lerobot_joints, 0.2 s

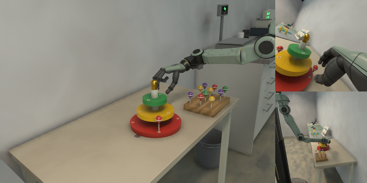R joints -11 17 66 65 -58 -71, 612 303 136, 6 49 -87, 47 75 45, 40, tips 19 27 149, 30 86 150, 8 86 150, -14 48 80. Torso joints 823. Camera -224 1068 547, 76 -55 -35, -60 -80 -6
{"j1.pos": -10.7, "j2.pos": 16.6, "j3.pos": 65.9, "j4.pos": 65.1, "j5.pos": -57.6, "j6.pos": -71.2, "grip.pos": 35, "thumb_x.pos": 18.9, "thumb_y.pos": 26.5, "thumb_z.pos": 148.6, "index_x.pos": 30.5, "index_y.pos": 85.8, "index_z.pos": 149.8, "middle_x.pos": 8.3, "middle_y.pos": 86.2, "middle_z.pos": 150.2, "ring_x.pos": -13.5, "ring_y.pos": 48.2, "ring_z.pos": 79.7, "t1.pos": 823.2}

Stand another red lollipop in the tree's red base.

{"j1.pos": -6.2, "j2.pos": 11.6, "j3.pos": 75.0, "j4.pos": 63.8, "j5.pos": -64.3, "j6.pos": -78.0, "grip.pos": 36, "thumb_x.pos": 19.0, "thumb_y.pos": 25.9, "thumb_z.pos": 148.7, "index_x.pos": 30.2, "index_y.pos": 85.9, "index_z.pos": 149.8, "middle_x.pos": 8.3, "middle_y.pos": 86.3, "middle_z.pos": 150.1, "ring_x.pos": -13.6, "ring_y.pos": 48.1, "ring_z.pos": 79.8, "t1.pos": 823.2}
